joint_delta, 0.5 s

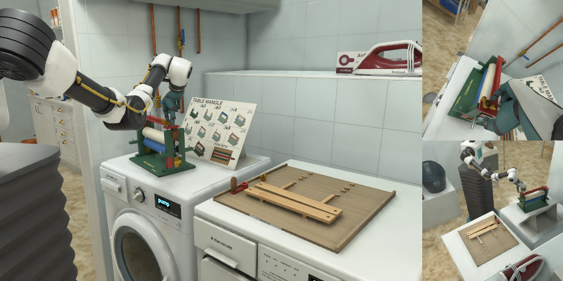R joints 54 6 66 28 -91 -36, 654 -214 1077, 0 0 -100, 77 64 0, 25, tips 15 19 124, 15 74 125, 6 43 74, -10 40 66, -22 40 59. Torso joints 443. Base. Camera -469 -641 1306, 94 22 -26, 22 -97 -2

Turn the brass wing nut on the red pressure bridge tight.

R455538594539454519501t500500500i500500500m500500500r500501499l500500500 B500500500
